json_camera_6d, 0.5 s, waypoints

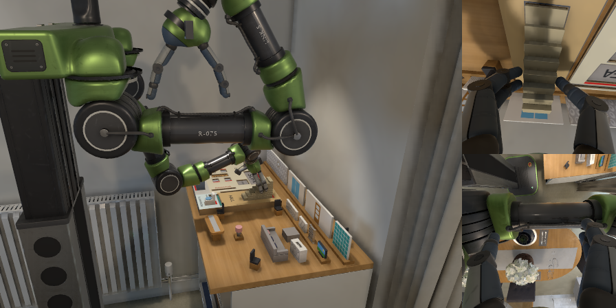R -85 -127 699, -1 93 37, 97 -8 21, 126, tips 0 -75 146, 12 74 147, -12 74 147. L 132 142 1539, 34 84 41, -22 -36 91, 52, tips 0 35 145, 12 -34 146, -12 -34 147. Base. Camera 1636, 1 -93 -37
{"right": {"position": [-0.085, -0.127, 0.699], "rotation": [-0.225, -0.365, 0.903, 0.974, -0.076, 0.212], "gripper": 0.126, "thumb": [0.000, -0.075, 0.146], "index": [0.012, 0.074, 0.147], "middle": [-0.012, 0.074, 0.147]}, "left": {"position": [0.132, 0.142, 1.539], "rotation": [-0.916, 0.397, -0.061, -0.216, -0.359, 0.908], "gripper": 0.052, "thumb": [0.000, 0.035, 0.145], "index": [0.012, -0.034, 0.146], "middle": [-0.012, -0.034, 0.147]}, "base": [0.000, 0.000, 0.000]}

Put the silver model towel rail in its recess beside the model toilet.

{"right": {"position": [-0.084, -0.127, 0.699], "rotation": [-0.225, -0.365, 0.903, 0.974, -0.075, 0.212], "gripper": 0.126, "thumb": [0.000, -0.075, 0.146], "index": [0.012, 0.074, 0.147], "middle": [-0.012, 0.074, 0.147]}, "left": {"position": [0.132, 0.088, 1.518], "rotation": [-0.916, 0.396, -0.061, -0.216, -0.360, 0.908], "gripper": 0.057, "thumb": [0.000, 0.038, 0.145], "index": [0.012, -0.036, 0.146], "middle": [-0.012, -0.037, 0.147]}, "base": [0.000, 0.000, 0.000]}
